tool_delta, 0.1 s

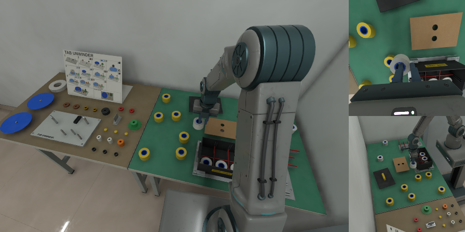R 142 616 490, 0 100 1, 97 1 -23, 19. Base. Camera 1570, 0 76 65, 100 0 0

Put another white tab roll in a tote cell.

R458532492500499500499 B500500500
